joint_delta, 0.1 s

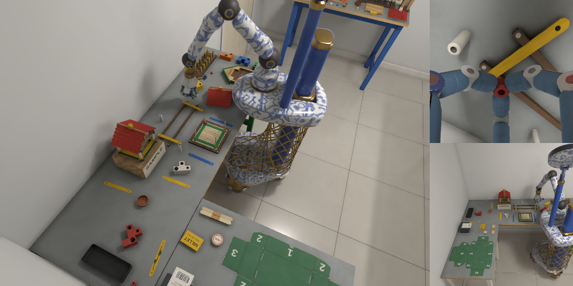R joints -9 36 3 115 -3 28 -76, 472 89 76, 1 1 -100, -1 100 1, 10, tips 0 -13 132, 11 6 132, -12 6 132. Torso joints 583. Base. Camera 140 1222 1183, 9 -59 -80, -98 -19 3

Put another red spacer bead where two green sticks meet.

R444455501565504484555490t500502499i496499498m504498497 B500500500
